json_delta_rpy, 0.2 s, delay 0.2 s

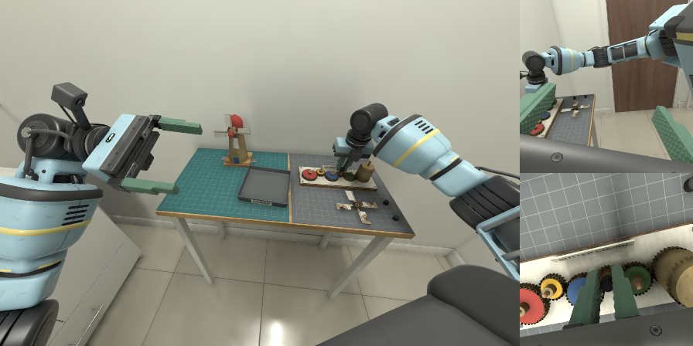R 601 -467 52, 15 -6 -99, -40 -92 -1, 14. L 471 28 297, -40 -91 -7, -86 40 -32, 110. Head -17 41. Camera 211 -24 463, 72 -22 -66, -29 -96 0

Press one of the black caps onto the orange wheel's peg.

{"right": {"position": {"x": 0.0, "y": 0.0, "z": 6.2}, "grip": 0.00}}
